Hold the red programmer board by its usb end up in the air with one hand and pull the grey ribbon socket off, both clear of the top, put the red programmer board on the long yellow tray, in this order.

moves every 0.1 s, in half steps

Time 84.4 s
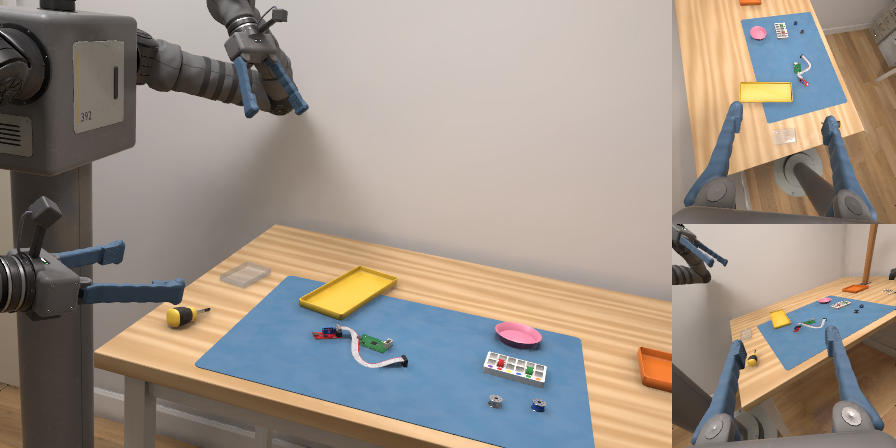C518 R447590455565515574574506433124e327583439 L477552578547578459435500424124e471554665

hold
R515508510496500502500 L508504487496502504500e498512498
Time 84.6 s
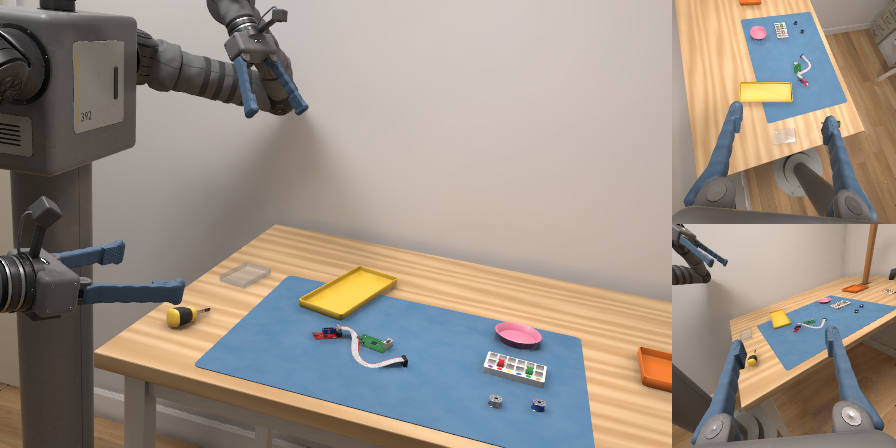C518 R447590455565515574574506433124e327583439 L477552577547578459435500424124e470554665

R538520522489500507500 L520512468489506509500e494530497
R566534542483502512500 L532526445480508516500e491550495
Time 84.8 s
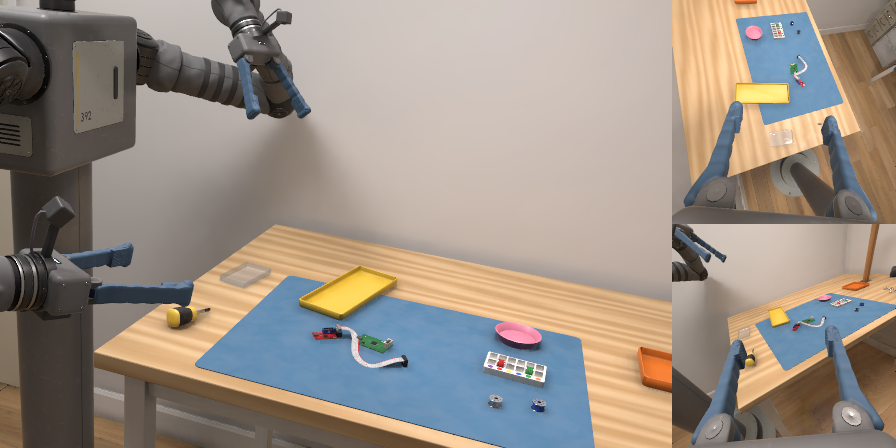C518 R451592457565519574574506433124e329583438 L479553574544578455433495426124e470555664

R586544556478504518500 L544536429473508521500e487560492
R597544565476504519500 L550546417469506525500e483570488
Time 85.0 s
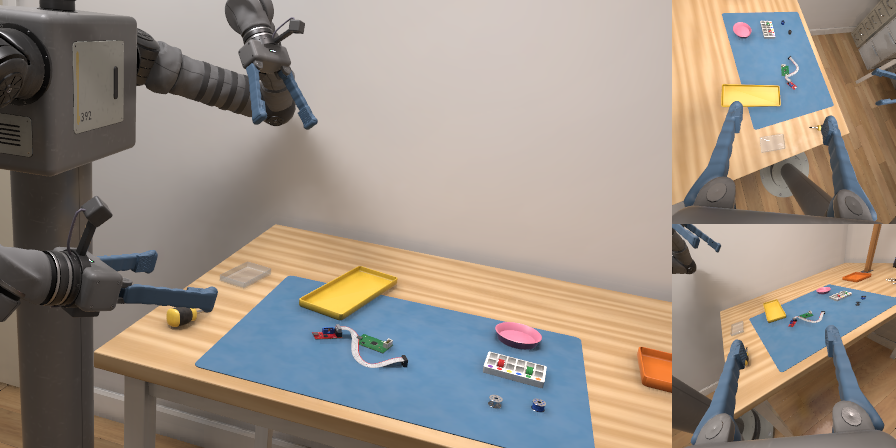C518 R458596462564527572573505432124e333582435 L483556568538577448432485428124e469560664

R601544572477506524479 L552556411467502528500e481584474
R598538574479508526500 L552566415467496526500e474600461
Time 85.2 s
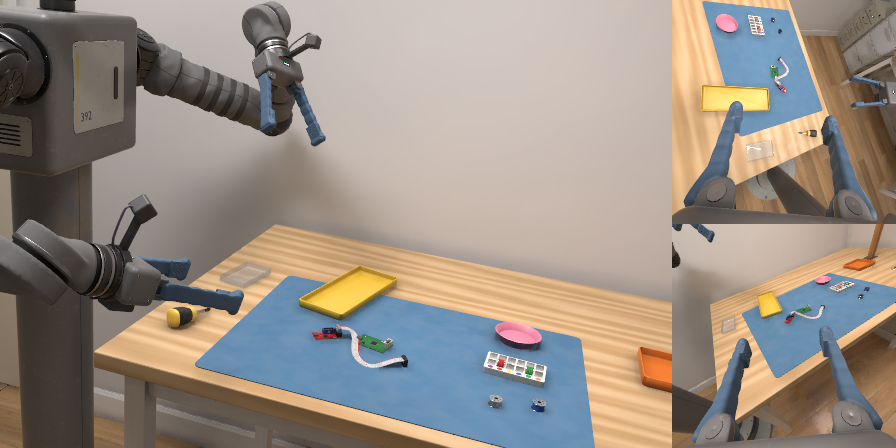C518 R467600469563536569572506431103e341578430 L488561560531575441434472430124e468566662

R594536573481510526500e604458453 L549574423469488525500e470598462
R590532573481512526478e611496478 L546582433471482523500e463590472
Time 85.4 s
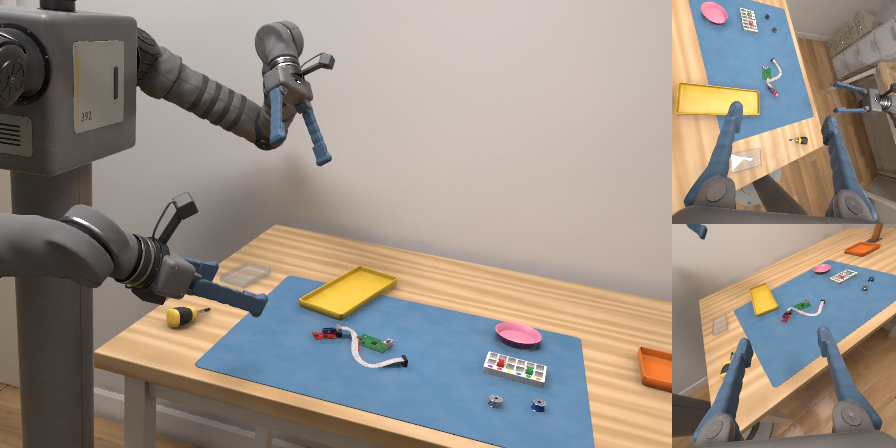C518 R476603475561545565570508429098e350574425 L492568554527572436439461431124e466575658

R592530577483514528500e622534504 L543588440471476521500
R595530583483516528473e637548520 L540594448472472517500e446590482
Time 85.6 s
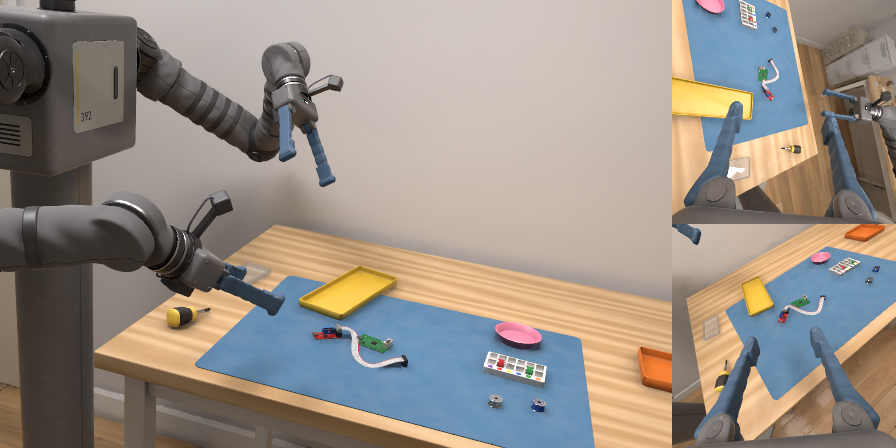C518 R483606482559553561567510426076e360576425 L496576548527568432447452430124e463582656

R597530586482518530500e650546529 L539598458474468515500e441586491
R595532587482518532474e658538540 L538598464472468513500e431586490
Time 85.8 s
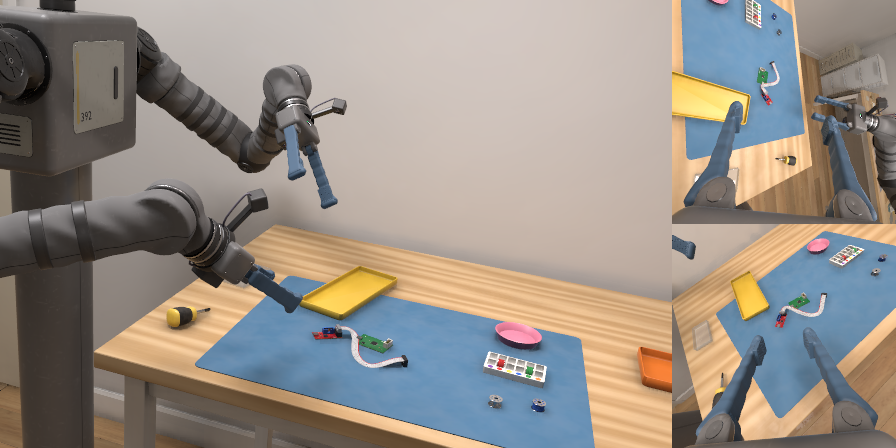C518 R491609490557562555562512423055e373581428 L500584545531564430456444430124e458590654

R593534587482520532500e661532553 L538598470473468511500e419594483
R591538589480524532484 L537598472471468509500
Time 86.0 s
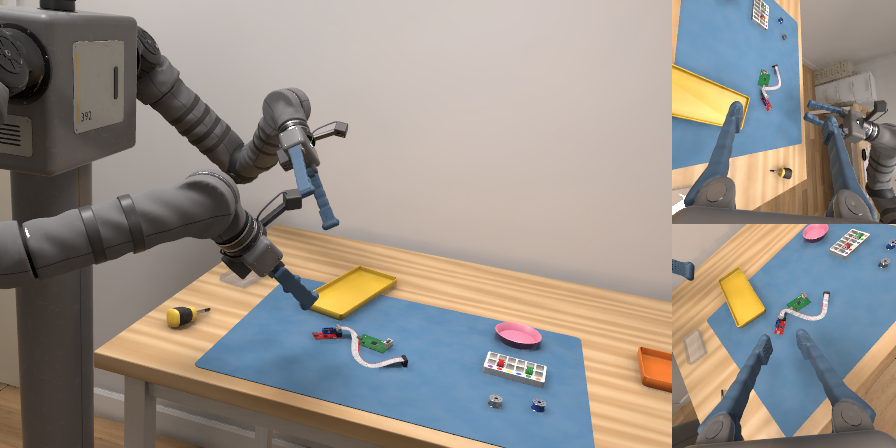C518 R500612498553570548556514419034e387584432 L503592542535559428464437431124e452597653

R585546586477526530500 L541596476469470509500
R578554579475528525500 L541592476465474508500
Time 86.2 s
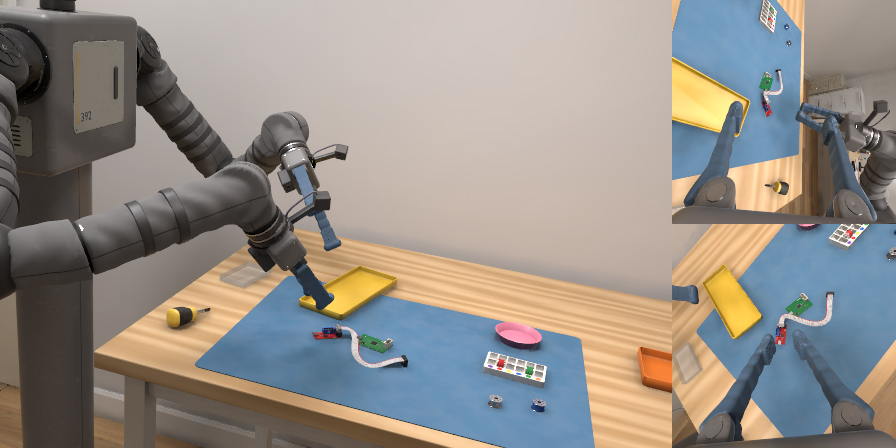C518 R507616505550577539549513414028e401585438 L507601540540553425472430435124e444605650

R567562568473530521500 L543586477465478508500
R552562554474530515500e597494567 L541576478467482508500
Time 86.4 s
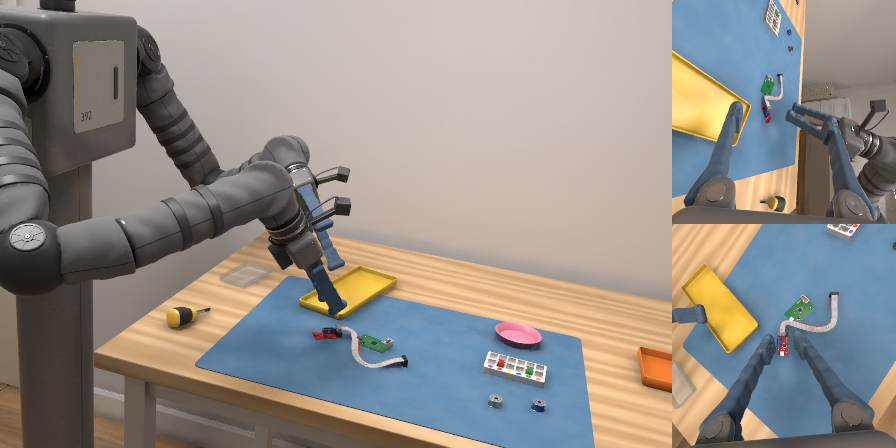C518 R513622511547583529540509409028e412586445 L510608538543547422478422441124e435612647

R536556538477526507500e573484547 L536562482471486507500
R522542523481518504500e549480526 L528544487477492503500
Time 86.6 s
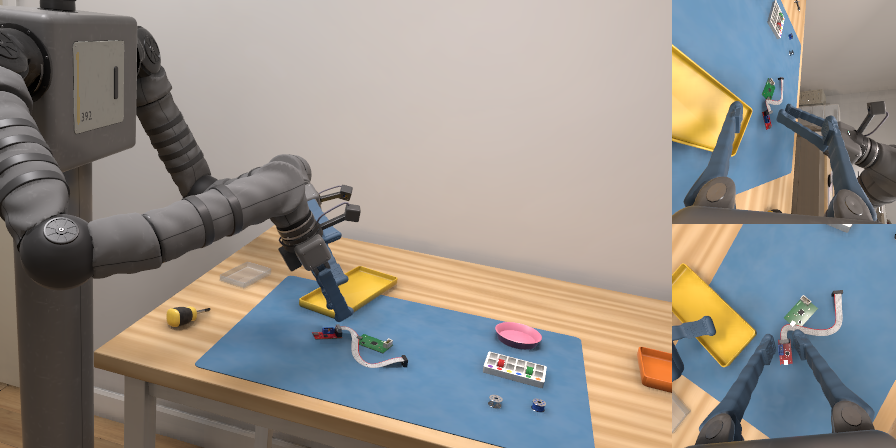C518 R516627514547586519533503406028e419585450 L513613536544541420482417447124e430616643

R511526509488510501500e529480511 L515526494
Re514486502 L508510497494498501500
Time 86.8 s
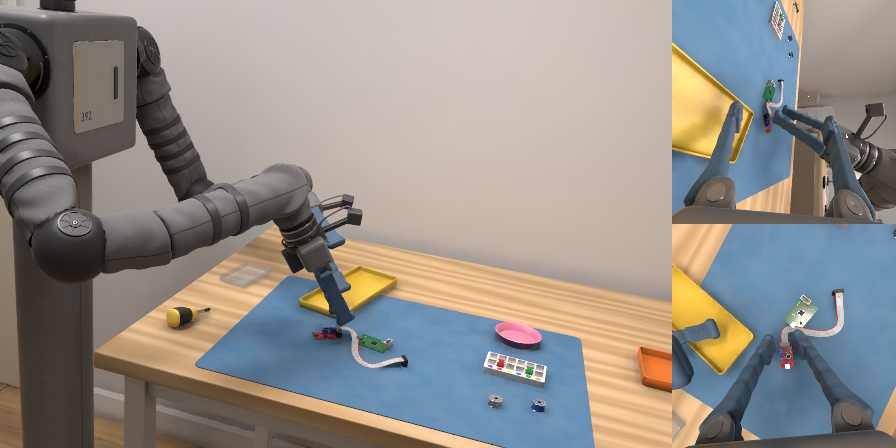C518 R517629515548587515530500405028e422583452 L515615536545538419482415450124e427618642

R500504500498502500500
R500500500
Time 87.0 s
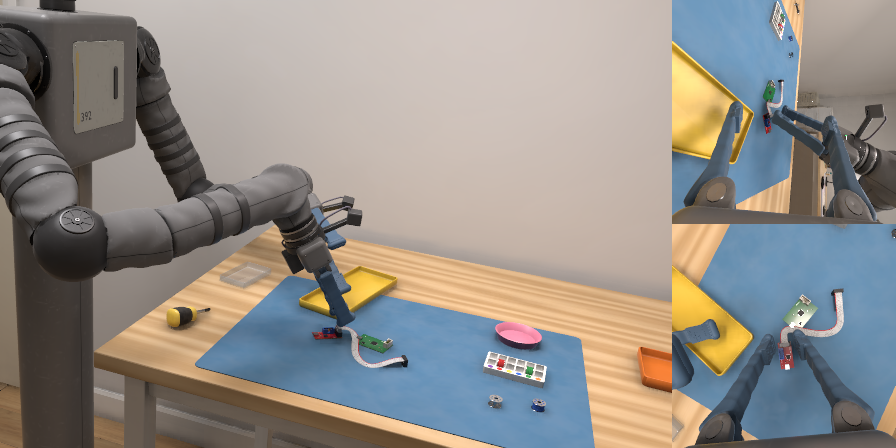C518 R517629515548587515530500404028e423582451 L515615535545538419483415450124e427618641

L500500500
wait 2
R502510502
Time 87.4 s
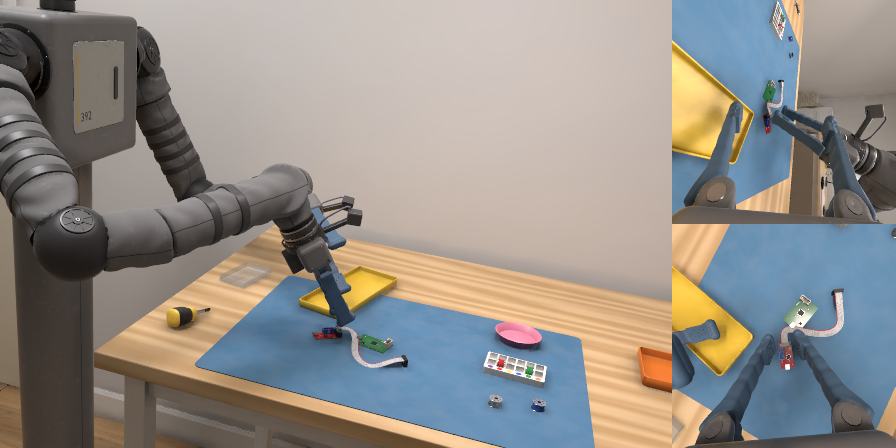C518 R517629515548587515529500404028e423582451 L515616536545538419483415450124e427618641

R506520503e504498502
R506528505e504496500
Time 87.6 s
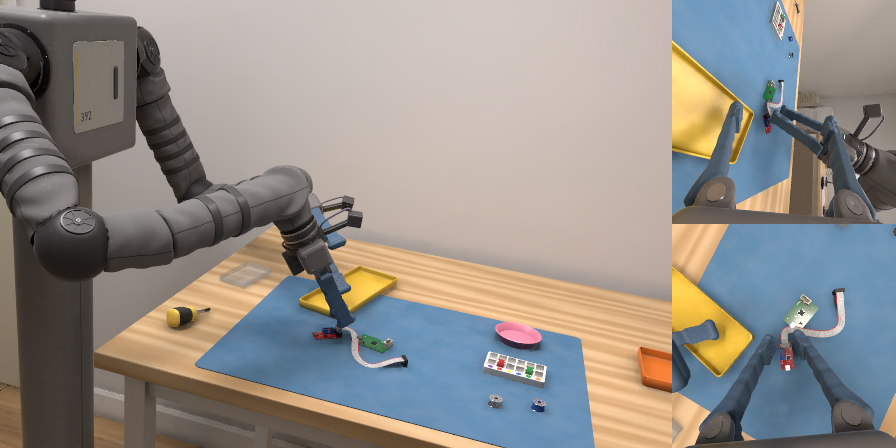C518 R517630515548587515529500404028e423582452 L515616536545538419483415450124e427618641

R506526503e504494498
R502522502e502494498
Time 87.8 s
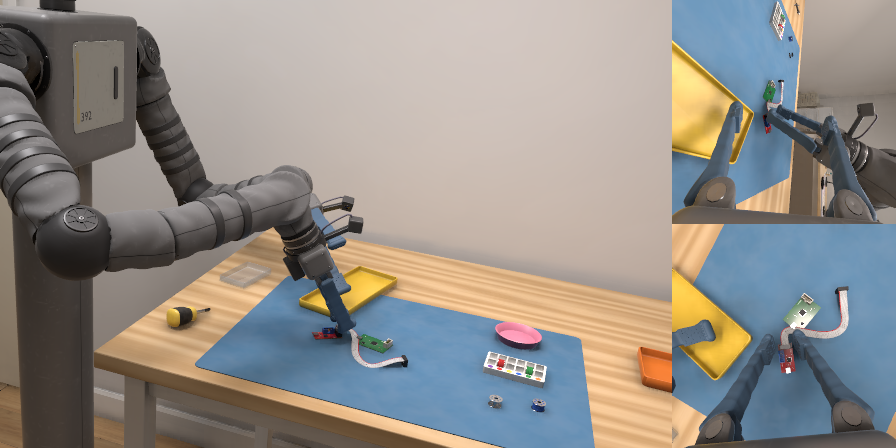C518 R518633516548587515529500404028e423582452 L515616536545538419483415450124e427618641

R502516500e502492496
Re503490494
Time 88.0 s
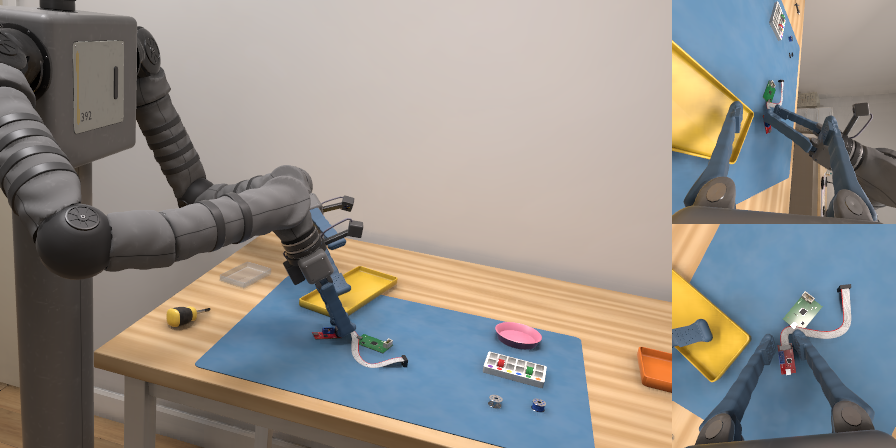C518 R518634516548587515529500404028e424581452 L515616535545538419483415450124e427618641

hold
R500502500e502490496
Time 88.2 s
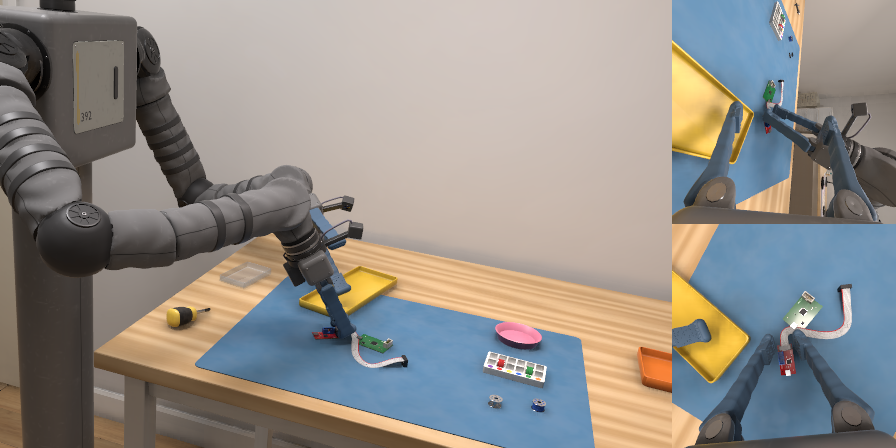C518 R518635516548587515529500404028e424580451 L515616535545538419483415450124e427618641

R500502500
hold
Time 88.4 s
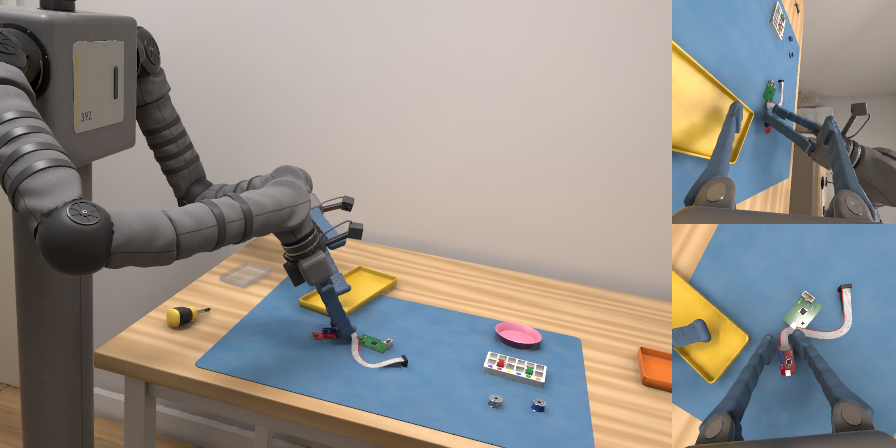C518 R518635516548587515529500404028e424579451 L515616535545538419483415450124e427618641

R500500500500500500472
R500500500
hold
